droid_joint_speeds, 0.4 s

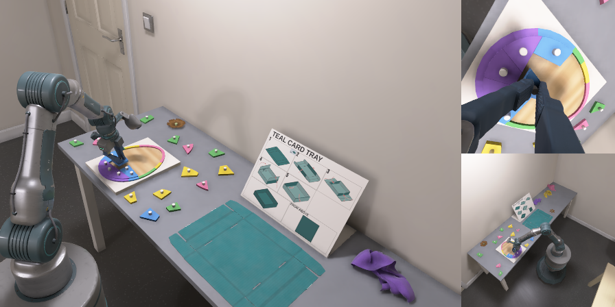R joints -16 27 107 -11 29 118, 600 139 814, 29 -2 -96, 96 -5 29, 10. Torso joints 21. Base. Camera -430 -756 1768, 76 29 -57, 39 -92 5

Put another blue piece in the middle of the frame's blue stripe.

[0.00, 0.06, 0.03, -0.03, -0.09, 0.02, 0.99, 0.000, 0.000, 0.000, 0.000]
